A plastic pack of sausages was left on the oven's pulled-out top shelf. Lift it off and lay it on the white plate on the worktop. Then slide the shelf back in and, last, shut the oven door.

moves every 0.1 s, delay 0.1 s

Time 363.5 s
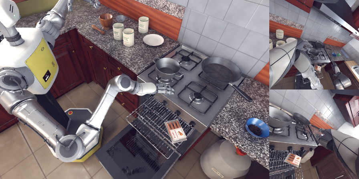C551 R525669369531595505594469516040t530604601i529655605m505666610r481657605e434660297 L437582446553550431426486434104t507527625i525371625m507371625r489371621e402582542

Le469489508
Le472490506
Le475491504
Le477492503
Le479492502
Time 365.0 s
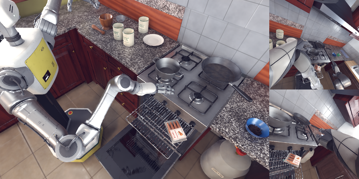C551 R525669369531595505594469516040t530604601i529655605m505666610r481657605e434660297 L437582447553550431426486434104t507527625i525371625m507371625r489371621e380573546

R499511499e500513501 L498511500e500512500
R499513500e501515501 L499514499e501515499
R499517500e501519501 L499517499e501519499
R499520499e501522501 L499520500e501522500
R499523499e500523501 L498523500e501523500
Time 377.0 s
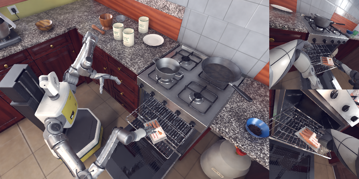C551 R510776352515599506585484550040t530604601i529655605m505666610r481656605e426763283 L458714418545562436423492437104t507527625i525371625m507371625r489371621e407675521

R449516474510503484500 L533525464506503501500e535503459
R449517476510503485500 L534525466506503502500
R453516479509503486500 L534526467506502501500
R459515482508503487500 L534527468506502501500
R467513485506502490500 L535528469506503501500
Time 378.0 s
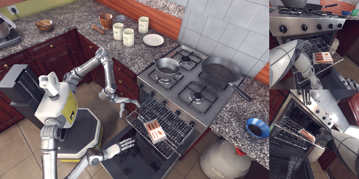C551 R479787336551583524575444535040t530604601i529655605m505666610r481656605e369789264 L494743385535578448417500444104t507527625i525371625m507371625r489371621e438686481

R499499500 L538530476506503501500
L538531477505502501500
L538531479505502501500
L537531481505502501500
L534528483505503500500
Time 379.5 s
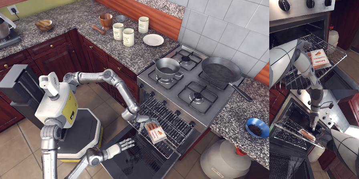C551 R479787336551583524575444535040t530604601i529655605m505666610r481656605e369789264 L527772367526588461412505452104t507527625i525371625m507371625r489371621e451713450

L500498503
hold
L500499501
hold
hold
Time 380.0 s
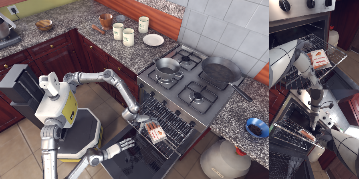C551 R479787336551583524575444535040t530604601i529655605m505666610r481656605e369789264 L528772367526588461412505452104t507527625i525371625m507371625r489371621e451713450

Rt500498502i500499501
Rt495481518i499490510m500494505r500498502
Rt488446534i498478520m501478517r502490510
Rt482410533i497469524m501460522r505474520
Rt483408517i497471519m501458518r506470520
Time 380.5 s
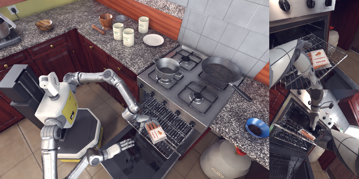C551 R479787336551583524575444535056t523574626i527641619m505652622r482651611e369789264 L528772367526588461412505452104t507527625i525371625m507371625r489371621e451713450

Rm501474509r505469516
Ri499487505m501486503
Rt498486497m500493501r502489504
Rm500495500
L502500503
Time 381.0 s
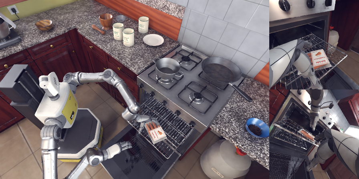C551 R479787336551583524575444535104t509493634i525612634m506614635r489615631e369789264 L528772367526588461412505452104t507527625i525371625m507371625r489371621e451713450

Ri500499501r500499500 L509503509500502500500
L518508515500503500500
Rt500499500i500500501 L525512520500504500500
L528518519500505500500
L526523515500505500500
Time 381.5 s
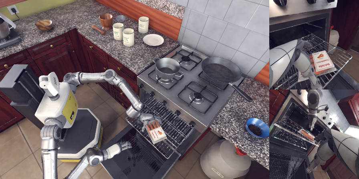C551 R479787336551583524575444535104t509490633i525611635m506613635r489613631e369789264 L536776373524588460410505456104t507527625i525371625m507371625r489371621e453717454

L520528508499504499500
R499499501 L511528500499502499500
L505526496
L502520495
L501514497
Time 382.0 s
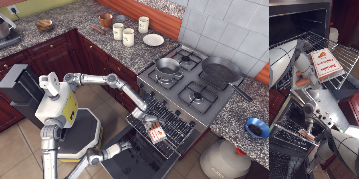C551 R479787336551583524575444535104t509490633i525611635m506613635r489613631e369789264 L544790375522588459408504461104t507527625i525371625m507371625r489371621e455728453

L500505499500500499500
hold
hold
Lt500497501i500504503m500504503r500503502
Lt501493502i500508505m500508505r500506505
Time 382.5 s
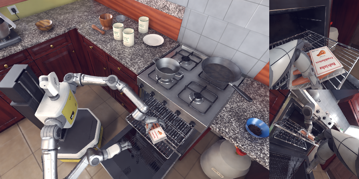C551 R479787336551583524575444535104t509490633i525611635m506613635r489613631e369789264 L544792374523588459408505461104t507527625i525371625m507371626r489371621e455731452

Lt501490504i500511507m500511507r500509507
Lt501489505i500511507m500511506r500511507
Lt501490505i500511506m500511505r500512506
Lt500503499i500512504m500511503r500512504
Lt499509496i500512502m500511502r500511502
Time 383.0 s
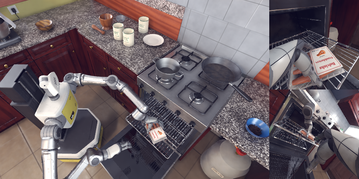C551 R479787336551583524575444535104t509490633i525611635m506613635r489613631e369789264 L544792374523588459408505461104t508517630i525386634m506386634r489385630e455731452

Lt499505498i500501500m500499500r500499500
L498500500t499488504i500502501m500499500r500502500
Lt500472508i499507502m500501499r500502501
Lt499480506i499511503m500505500
Lt499478504i499520503m500516501r500507502
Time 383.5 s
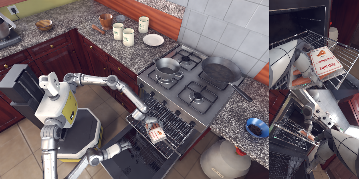C551 R479787336551583524575444535104t509490633i525611635m506613635r489613631e369789264 L544792374522588458408505461104t508517630i525390635m507387634r489386631e455731452

Lt499475503i499523502m500517501r500504501
Lt499473504i499524502r500507502
Lt499472503r500508502
L500497501t499472503i499525502m499517501r500506501
L499491500t499471503r500507502
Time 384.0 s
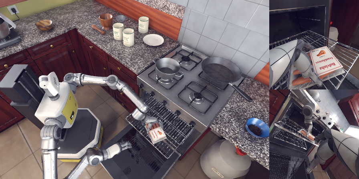C551 R479787336551583524575444535104t509490633i525611635m506613635r489613631e369789264 L544792374522588458408504461104t508516631i525390635m507388635r489386631e455731452

L497483497t498472503i499527503m499519501
L492475493t498473503
L485470488t498473502r500509502
L480470483t498474502r501510502
L477474480t497474502
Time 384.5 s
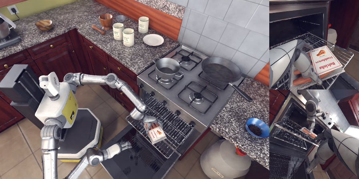C551 R479787336551583524575444535104t509490633i525611635m506613635r489613631e369789264 L540783370523588458408505460104t508514631i525389634m507386635r489385631e454725451

L479480481t497474502
L484486487t497475502i498529503
L492492494t497475502m500520501r500510502
Lt497475502
Lt496475502
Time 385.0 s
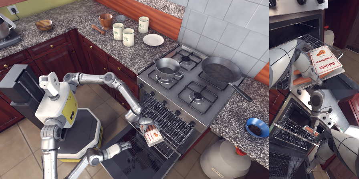C551 R479787336551583524575444535104t509490633i525611635m506613635r489613631e369789264 L533776363523588459408505460104t508514631i525389634m507386635r489385631e452719447

Lt496475502
R499498501 L498497501t496476502
R499495501e500500502 L498494501t496476502e500497498
R500490500e500495502 L499489501t496476502e500493498
R499485500e500488501 L499483501t495476502e500488498
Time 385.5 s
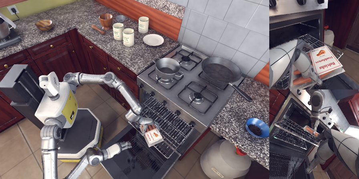C551 R479786336551583524575444535104t509490633i525611635m506613635r489613631e369789264 L533775363523588459408505460104t508514631i525389634m507386635r489385631e452718447

R499481501e500483500 L499480501t495476502e500485498
R499476501e501479500 L499475501t495476502i499530503m500521501e500481498
R499472501e502475499 L499471501t495477502r501510502e500478498
R499472501e502474499 L499471501t495477502e500477498
R499473501e501475499 L499472501t494477502e500478498
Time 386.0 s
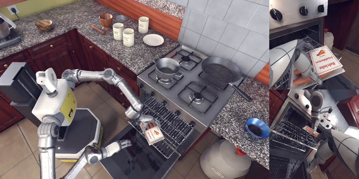C551 R479775336551583524575444535104t509490633i525611635m506613635r489613631e369780264 L533764363523588458408505461104t508514631i526389634m507386635r489385631e452709447

R500476500e500478500 L499475501t494477502e500479498
R500476500e500478500 L499474502t494477502e500479499
R499476501e500477500 L499474501t494478502e500479499
R499475501e500477500 L498473501t494478501e500478498
R499475501e500477500 L498474501t494478501e500478498
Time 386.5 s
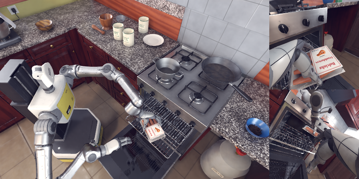C551 R479763336551583524575444535104t509490633i525611635m506613635r489613631e370767264 L533752363523588458408505461104t508514631i526389634m508386635r489385631e452696447

R499475501e500477500 L499474502t494478501e500478498
R499475501e500477500 L499474502t494478501i498530502e500479498
R499477501e500479501 L499475501t494478501r500510502e500480498
R499477501e500478501 L498475501t494478501e500480498
R499475501e501476500 L499474501t494478501e500479498
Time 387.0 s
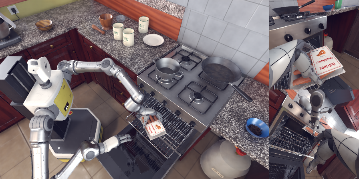C551 R479751336551583524575444535104t509490633i525611635m506613635r489613631e370755264 L533740363523588459408505461104t508515631i526390635m508388635r489386631e452684448

R499474500e501476500 L499473501t494478501m499519500e500479498
R499475501e500477500 L499474501t494478501i498528502e500479498
R499476501e500477500 L498475501t494477502r500508502e500478498
R499476501e500477500 L498475502t494477502e500478498
R499475501e501477500 L498473501t494477502e500479498
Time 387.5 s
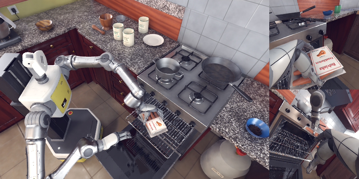C551 R479739336551583524575444535104t509490633i525611635m506613635r489613631e370743264 L533728363523588459408505461104t508517630i526391635m507389635r489387632e452672447

R499475501e501478500 L499473501t494476502m499517501e500480498
R499475501e501478500 L499475501t494476502e500480497
R499477501e500478500 L499477502t494476502e500480498
R499480501e499480501 L498479502t494476502e500481498
R499484501e498484502 L498482501t494476502e501484498
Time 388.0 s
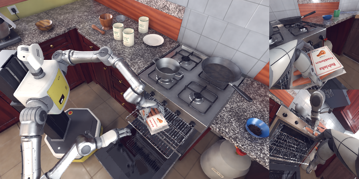C551 R479727336551583524575444535104t509490633i525611635m506613635r489613631e370731264 L533716363523588459408505461104t508517630i526392635m507389635r489388632e452660447

R499489501e499490502 L498487501t494476502e501491497
Re500495500 Lt494476502e500498497
Lt494476502r500506501
Lt494476503
Lt494476503
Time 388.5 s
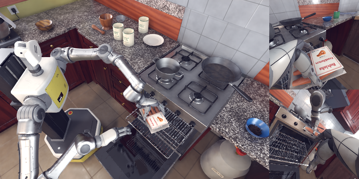C551 R479724336551583524575444535104t509490633i525611635m506613635r489613631e369726264 L533713363523588459408505461104t508518629i526392635m507390635r489388632e452655447

Lt494476503
Rt500501500i500501500m500499500r500499500 Lt494476502
Rt501504501i500497500m500495500r500496500 L499492501t494476502r501506501
R499498501t501508501i500494500m500492500r500492500 L498486501t494476502
Rt502510501i500491500m500490500r500490500 L497477501t494476502
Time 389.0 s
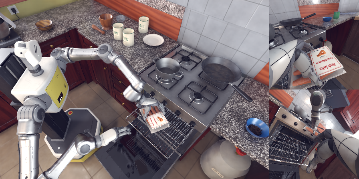C551 R479724336551583524575444535102t509492633i525609636m506610635r489611631e369726264 L533711363523588459408505461104t508517630i526392635m507389635r489388632e452654447

Rt501508500i500490500m500489500r500489500 L497471502500498500500t494476502i498527502
Rt501505499i500490500m500489500r500489500 L495465506500497500500t495476502
Rt501503499i500489500m500489500r500489500 L492463511500496500500t495476502
Rt501506500i500489500m500489500r500489500 L489463524500495500500t495476502r500506501
Rt501509500i500489500m500489500r500489500 L486466537500494500500t495476502
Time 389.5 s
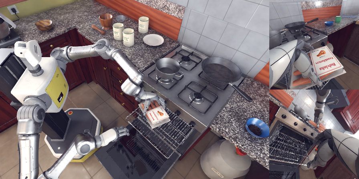C551 R479724336551583524575444535074t511502634i525593636m506593635r489593631e369726264 L531697365525588460410505456104t508517630i525392635m507389635r490388632e450647449

Rt502510500i500489500m500489500r500489500 L484467546500493501500t495476502
Rt502510500i500489500m500489500r500489500 L484468549500493501500t495476502i498528502
Rt502510500i500489500m500489500r500489500 L483470550501494501500t495476502
Rt502511500i500489500m500489500r500489500 L483471550501494501500t495476502
Rt502510500i500489500m500489500r500489500 L484472551500493501500t495476502
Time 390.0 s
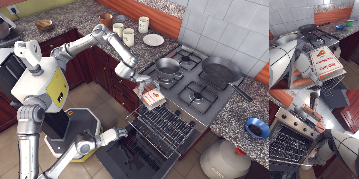C551 R479724336551583524575444535042t513517634i525576636m506576635r489576632e369726264 L523681389529588463416505446104t508517630i525392635m507389635r489388631e446633469

Rt502511500i500489500m500488500r500489500 L485472552500493501500t495476502
Rt502511500i500494500m500495500r500494500 L488474553501493501500t495476502
Rt502511500i500494500m500495500r500494500 L490477554501493501500t495476502
Rt502511500m500497500 L493479556501493501500t495476502
Rt500504499i500495499m500496499 L495481558500493501500t495476502e483493537
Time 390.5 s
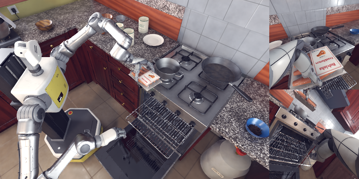C551 R479724336551583524575444535014t516534634i525563636m506564636r489564632e369726264 L517669415534588466423505436104t508517630i525392635m507389635r489388631e438624489

Rt500499500i500499500m500499500 L498484558500493500500t495476502e483496535
Rt500501500 L500486558500494500500t495476502e483499533
Rt500502500i500499500m500499500 L503487558501494501500t495476502e484502531
Rt501513496i499493497m500496498 L504488558501493501500t495476503e485503529
Rt500501501i500500499m500499500 L505490558500493500500t495476503e486504527
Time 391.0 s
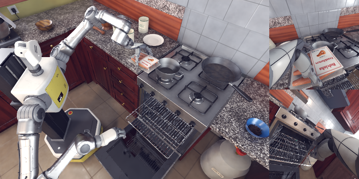C551 R479723336551583524575444535007t516538634i525560636m506561635r489562632e369726264 L518662444537588470431505428104t508517630i525392635m507389635r489388632e428622508

Rt499500500i500501500 L506492558500493500500t495476503r500506501
Rt500503499i500499500m500499500 L508493557500493500500t495476502
Rt500499500i500502501m500501500 L510493557500493500500t495476502
Rt500499501 L511494557500493500500t495476502
L511495557501493500500t495476502i499529502
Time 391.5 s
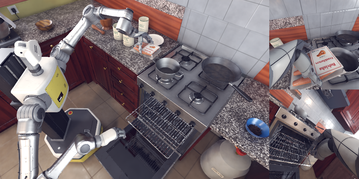C551 R479723336551583524575444535001t517542633i524559635m506560635r489562632e369726264 L522659474540588475440504420104t508517630i525392635m507389635r489388631e421625522

L511496556501493500500t495476502
L512498556500493500500t495476502
L514498556500493499500t495476502e497507508
L514499555500493499500t495476502i498529502e499506505
L514500555501493499500t495476502
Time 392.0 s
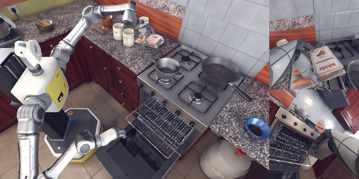C551 R479723337551583524575444535005t517540634i525561635m506561635r489562632e369726264 L529659503542588480450504414104t508517630i526392635m507389635r489388631e417630529

L513502555501493500500t495476502
L514504555500493500500t495476502
L514506555500492499500t495476502
L514509553500493499500t495476502
L513512552501493499500t495476502
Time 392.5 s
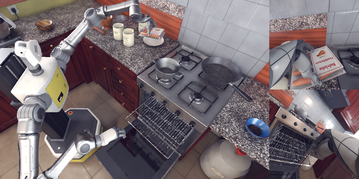C551 R479723337551583524575444535005t517540634i525561635m506561635r489562632e369726264 L537662532544588485461504408104t508517630i525392635m507389635r489388631e419635531

L513517551501493499500t495476502
L513522548501493499500t495476502
L512528542501493499500t495476503
L509533535501493499500t495476503m500516500
L506534525500494499500t495476503i498528502
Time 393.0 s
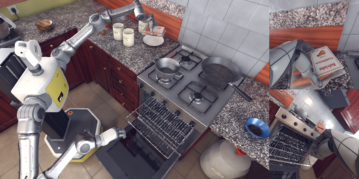C551 R479723337551583524575444535005t517540634i525561635m506561635r489562632e369726264 L544674557545589490471504404104t508518629i525393635m507390636r489388631e426644529

L503533516500495499500t495475503i498526502
L501528507t495475503
L500522502501499500500t495475503i498527502r500506501
L499512500t495476503i498529502
L499504498t495476503
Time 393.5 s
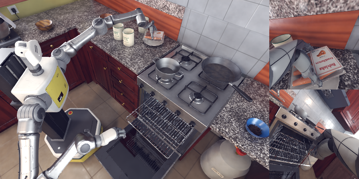C551 R479723337551583524575444535005t517540634i525561635m506561635r489562632e369726264 L546690564546588493477505403104t508517630i525392635m507389635r489388631e429652530

Lt495476503
Lt495476503
Lt495476503
Lt495476503
R499499499 Lt495476503
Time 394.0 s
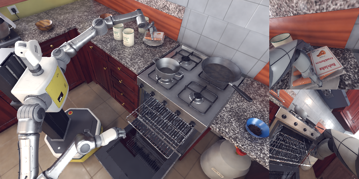C551 R479723337551583524575444535005t517540634i525561635m506561635r489562632e369726264 L546691564546588493477505403104t508517630i525392635m507389635r489388631e430653530

R498499498 L497496497t495476503
Lt495476502
Lt495477502
Lt495477502
Lt495477502m499518501r500508502
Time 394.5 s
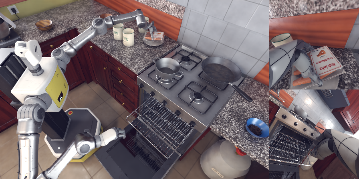C551 R479723336551583524575444535005t517540634i525561635m506561635r489562632e368726264 L546690563546588493477505403104t508516631i525391635m507388635r489387631e429652530

L498499499t495477502
L498505499t495477502
L497512500t495477502
L498514500499499499500t495477502r500507502
L498512500t495484503i499521503m500513501r500505501
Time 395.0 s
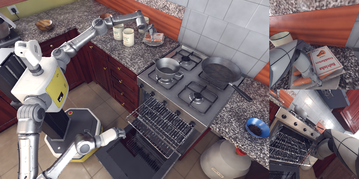C551 R479723336551583524575444535005t517540634i525561635m506561635r489562632e368726264 L546694563546588493477505403104t508516631i525391635m507388635r489387631e429653531

L498506499t499495501i500506501m500504500r500502500
Lt500501500i500499500m500499500r500500499
hold
Li500499500r500499500
Lt500499500m500499499r500499500
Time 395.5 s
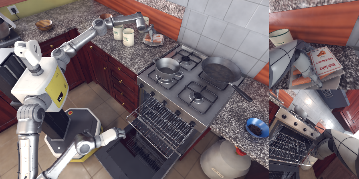C551 R479723336551583524575444535005t517540634i525561635m506561635r489562632e369726264 L545696563547588493478504403104t508520629i526389635m507386635r489385630e429655532

Lt500501500i500498500m500497498r500497499
Lt500504498i499492497m500493495r500494496
Lt500504497i499490495m500490494r500492495
Lt500502497i499493496m500493496r500493496
L498497500t500502497i500490494m499493496r500492495
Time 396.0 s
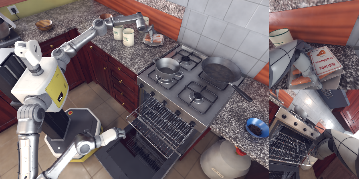C551 R479723336551583524575444535005t517540634i525561635m506561635r489562632e369726264 L546697563547588493478504403104t507523627i525383633m507378630r489378626e429655532

L498488500t499505498i500489492m499493495r500492494
L497477500t499505498i500489492m500495496r500495496
L494467500i500497496m500498498
L491463500t500501500i500498497
L489464501
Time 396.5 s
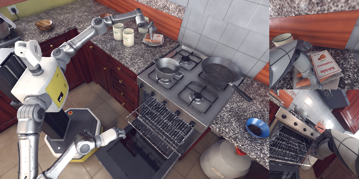C551 R479723336551583524575444535005t517540634i525561635m506561635r489562632e369726264 L544687564547588493478504403104t507525626i524372626m507371625r489370621e428652531

L490471501
L493483501
L497494500
hold
hold
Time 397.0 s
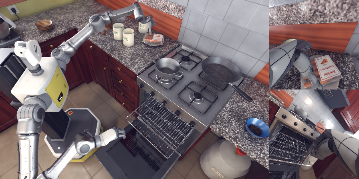C551 R479723336551583524575444535005t517540634i525561635m506561635r489562632e369726264 L541678564547588493478504403104t507527625i525372624m506371625r489370621e425647532

hold
hold
hold
L499499501
hold
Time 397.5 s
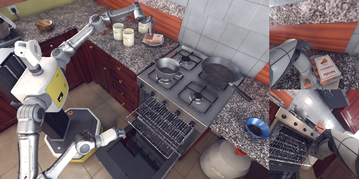C551 R479723336551583524575444535005t517540634i525561635m506561635r489562632e369726264 L541678564547588493478504403104t507527625i525372624m506371625r489370621e425647532

hold
L498499499
hold
R500504501 L495497494500501500500
R500512504500499499500 L489494486500502500500
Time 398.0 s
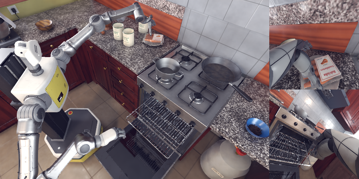C551 R479723336551583524575444535005t517540634i525561635m506561635r489562632e369726264 L541678564547588493478504403104t507527625i525372624m506371625r489370621e425647532

R500519507 L481490476500504499500e479485513
R500522508 L475488467499505499500
R501526509500499500500 L471488461499506500500
R501530509500498500500 L469490457499506500500
R502533511 L468491455498507500500
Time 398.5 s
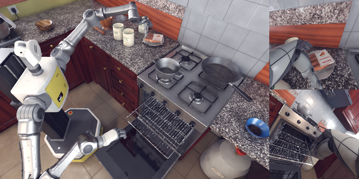C551 R479735340551582525574443536005t517540634i525561635m506561635r489562632e368734269 L531673549548587490471505405104t507527625i524372624m506371625r489370621e414640539

R502535512500499500500 L467492454498507500500
R502539514500498500500 L467494455498507500500
R503542515 L467496455498507500500
R503544515500498500500 L468497454498507500500
R503545516500498499500 L468498454498507501500
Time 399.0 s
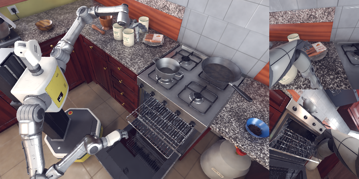C551 R481755347550582526573443538005t517540634i525561635m506561635r489562632e366747278 L515671526548586482460504408104t507527625i524372624m506371625r489370621e401637545

R503546517500498499500 L467500454498507501500
R504546517500498500500 L467501454498507500500e491494501
R505545517500498500500 L467503454499507500500
R505545517501498500500 L467504454499507500500
R505545518501498500500 L468505454498507500500
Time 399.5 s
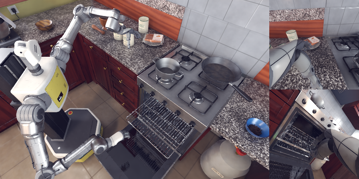C551 R483779356549582528571443541005t517540634i525561635m506561635r489562632e364758290 L499672502547585476450503413104t507527625i524372624m506371625r489370621e395635547

R506545519500498500500 L468506454498507500500
R508544520500498499500 L468507455499507500500
R509543521500498499500 L468508455499507500500
R515533525500498500500 L468509455498507500500e508491491
R524520530500498500500 L468510454498507500500e511489488
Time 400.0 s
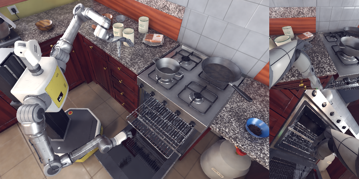C551 R487802367549582531569442544005t517540634i525561635m506561635r489562632e367767302 L483676479545584469441502420104t507527625i524372624m506371625r489370621e395633545

R531508533500498500500 L468510455499507500500e514488486
R534502533500498500500 L468511455499507500500
R535498534 L471511459499507500500
R535498535500498500500m500504502 L474510463499506500500
R535498535 L478509470499505501500
